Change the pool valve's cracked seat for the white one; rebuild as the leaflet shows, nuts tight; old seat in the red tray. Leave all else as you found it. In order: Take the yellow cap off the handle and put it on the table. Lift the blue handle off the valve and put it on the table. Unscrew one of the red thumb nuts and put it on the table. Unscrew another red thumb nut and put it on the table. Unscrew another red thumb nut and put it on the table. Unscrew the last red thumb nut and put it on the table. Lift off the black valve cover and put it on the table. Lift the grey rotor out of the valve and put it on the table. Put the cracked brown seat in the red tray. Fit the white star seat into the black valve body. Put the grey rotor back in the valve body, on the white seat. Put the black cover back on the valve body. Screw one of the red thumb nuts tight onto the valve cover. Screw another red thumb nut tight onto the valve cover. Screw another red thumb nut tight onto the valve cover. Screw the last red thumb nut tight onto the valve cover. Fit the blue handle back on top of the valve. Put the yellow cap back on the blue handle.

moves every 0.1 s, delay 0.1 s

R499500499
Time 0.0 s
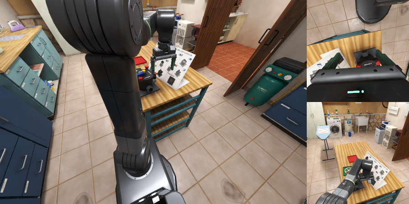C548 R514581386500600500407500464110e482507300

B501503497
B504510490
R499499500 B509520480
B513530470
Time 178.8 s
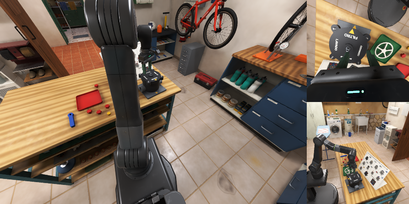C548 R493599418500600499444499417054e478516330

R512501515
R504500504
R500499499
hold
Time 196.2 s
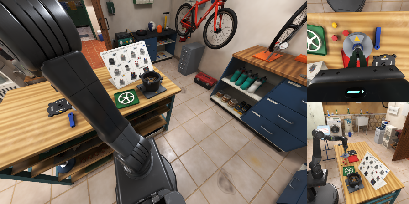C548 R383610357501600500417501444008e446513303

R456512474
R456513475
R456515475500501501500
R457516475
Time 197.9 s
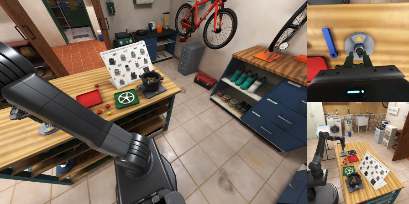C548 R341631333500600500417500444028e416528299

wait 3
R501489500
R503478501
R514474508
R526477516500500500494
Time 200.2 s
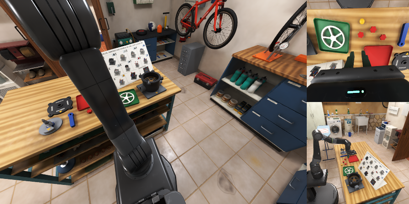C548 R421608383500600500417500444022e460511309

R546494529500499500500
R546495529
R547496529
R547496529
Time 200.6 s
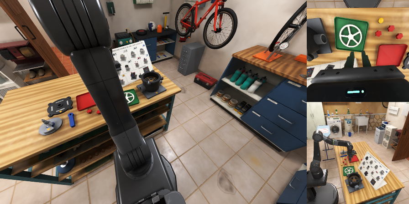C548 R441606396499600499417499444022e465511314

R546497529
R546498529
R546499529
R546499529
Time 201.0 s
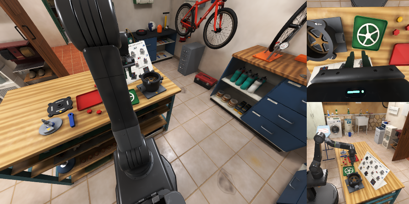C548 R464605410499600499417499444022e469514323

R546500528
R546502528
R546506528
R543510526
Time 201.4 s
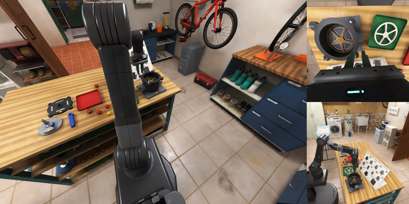C548 R481606421499600499417499444022e474518334

R532513519
R520514511501500499500
R509509505
hold
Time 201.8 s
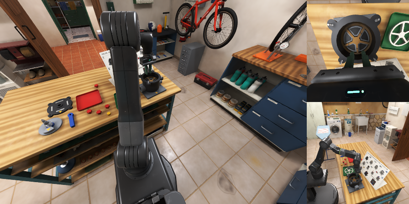C548 R492612428500600500417500444022e478522341

hold
hold
R499512499
R498524499
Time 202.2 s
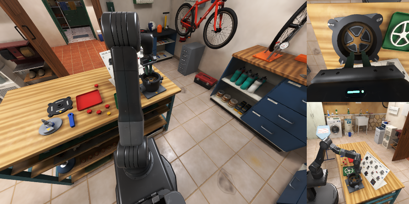C548 R491614428500600500417500444022e478523342

R499527499
R500523498
R500518498
R499514499
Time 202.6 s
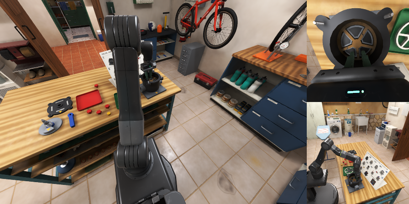C548 R491625427500600500417500444022e477525345

R499507499
hold
hold
R500499499500500500478
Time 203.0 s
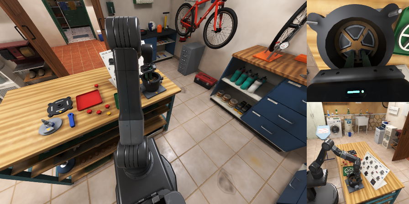C548 R491627427500600500417500444022e477525346

R500499499
hold
hold
hold
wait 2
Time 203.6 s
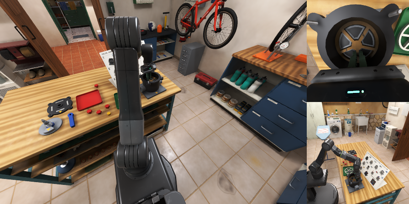C548 R491627427500600500417500444007e477525346

hold
R500493499
R500485499
R499477499
R499472499
R500469499
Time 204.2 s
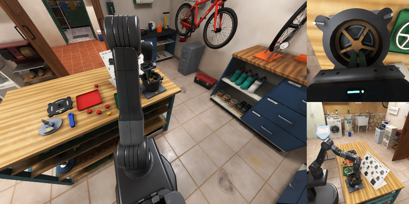C548 R491620428500600500417500444007e477523343

R500469499
R500472499
R499475499
R499485499
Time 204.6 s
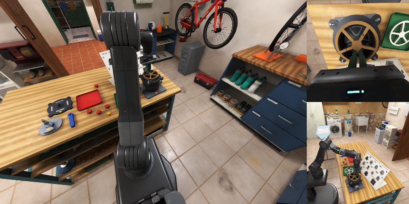C548 R491607428500600500417500444007e478521339

R500495499
R500499499
hold
hold
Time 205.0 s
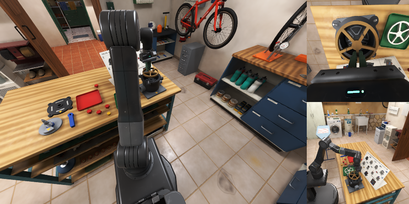C548 R491605428500600500417500444007e478521339

hold
R488491496
R475483492
R461486487
R453496485
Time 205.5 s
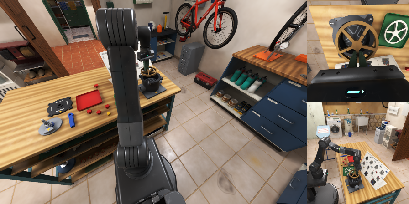C548 R484601426500600500417500444007e474519335

R449503485
R449505485
R449508484
R450510484
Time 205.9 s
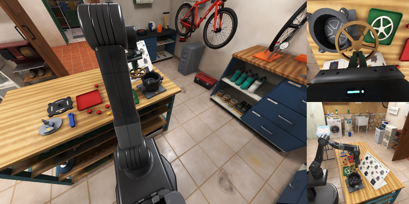C548 R462602419501600500417500444007e467517330

R450510485
R450511485
R451513485
R451513485
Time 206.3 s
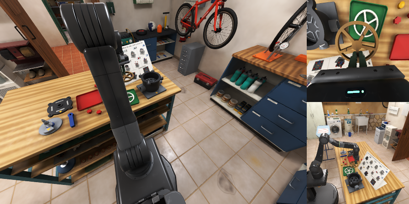C548 R440608413501600500417500444007e459517328

R451514485
R452515485
R452515485
R452515485
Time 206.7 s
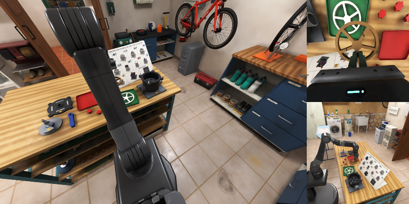C548 R416615406501600500417500444007e450520328

R452516486
R452516486
R453517485
R453518485
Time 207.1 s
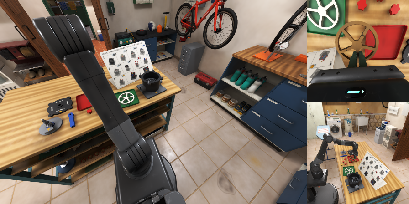C548 R395623400501600500417501444007e439525329

R454520486
R456521487
R463520489
R473517491
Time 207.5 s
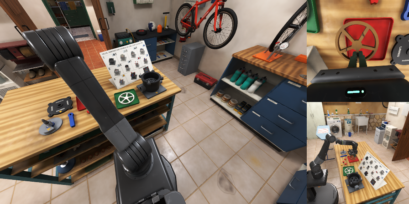C548 R376632395501600500417501444007e427532330

R486510495
hold
hold
hold
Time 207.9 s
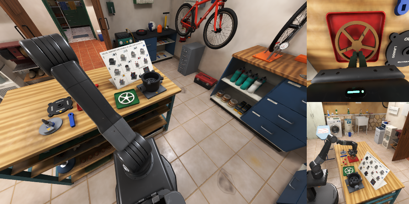C548 R372635394500600500417500444007e424534330

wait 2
R502499500
R503499500
R503499500
hold
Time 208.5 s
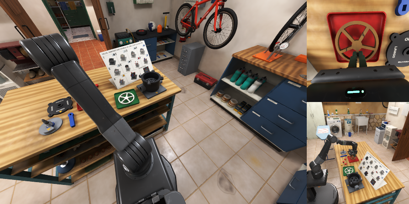C548 R372635394500600500417500444007e424533330

hold
R500509500
R500519499
R500521499
R500514499
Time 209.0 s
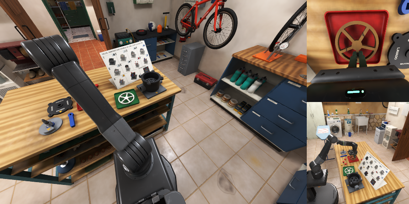C548 R372641394500600500417500444007e422536332

R501507500
hold
hold
hold
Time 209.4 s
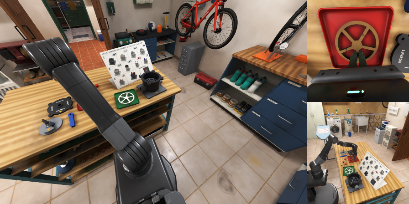C548 R372643394500600500417500444007e422537332

R501499499500500500515
hold
hold
hold
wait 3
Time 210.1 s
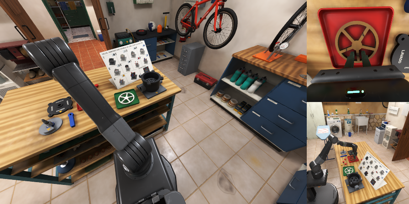C548 R372643394500600500417500444022e422537332

hold
R501488500
R505477500500501500500
R520474501500504500500
R537477502500508500500
R548481502500510500500
